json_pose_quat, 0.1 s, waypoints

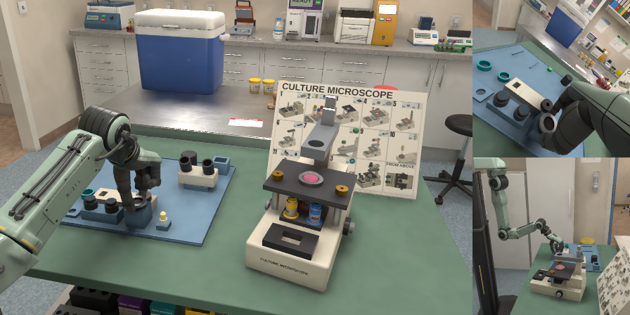R 502 -154 75, 0 0 -100, 98 -21 0, 23, tips 19 26 149, 20 85 150, 9 52 84, -13 48 74. Camera -233 -367 561, 89 -2 -45, -1 -100 3
{"arm": {"position": [0.502, -0.154, 0.075], "rotation": [0.002, -0.778, -0.628, 0.000], "gripper": 0.023, "thumb": [0.019, 0.026, 0.149], "index": [0.020, 0.085, 0.150], "middle": [0.009, 0.052, 0.084], "ring": [-0.013, 0.048, 0.074]}}

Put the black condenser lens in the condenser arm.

{"arm": {"position": [0.503, -0.154, 0.109], "rotation": [-0.003, -0.778, -0.628, -0.001], "gripper": 0.009, "thumb": [0.020, 0.039, 0.146], "index": [0.021, 0.072, 0.147], "middle": [0.009, 0.052, 0.079], "ring": [-0.013, 0.049, 0.071]}}
